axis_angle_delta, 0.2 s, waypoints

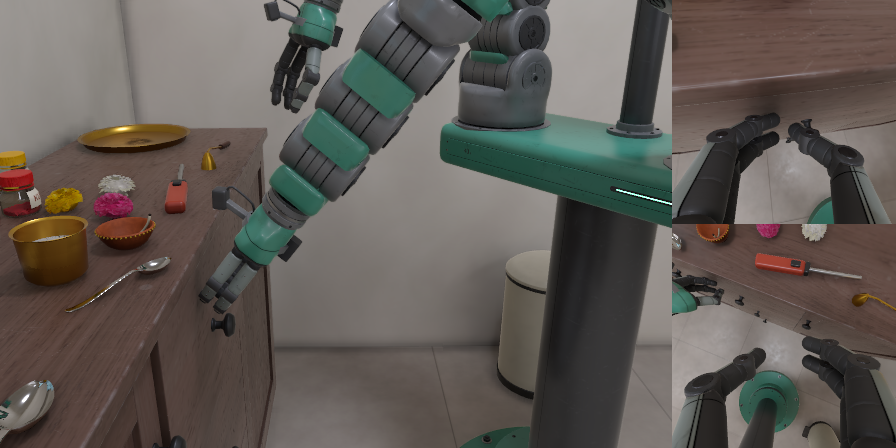R 484 -271 943, 37 -7 -93, -19 -98 0, 39, tips 0 -29 145, 12 28 147, -12 28 147. L 699 -106 733, 42 -44 -79, -72 -70 0, 9, tips 0 13 146, 12 -12 146, -12 -12 146. Camera 982 582 1102, -53 -77 -35, -82 57 -1

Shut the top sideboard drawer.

right position: 0.0 0.0 0.0; rotation: 0.92 0.15 0.36 0.1; gripper: 4.0; thumb: 0.0 0.0 0.0; index: 0.0 0.0 0.0; middle: 0.0 0.0 0.0
left position: 1.0 -0.9 0.1; rotation: -0.57 -0.82 0.05 0.5; gripper: 0.8; thumb: 0.0 0.0 -0.1; index: 0.0 0.1 0.0; middle: 0.0 0.0 0.0
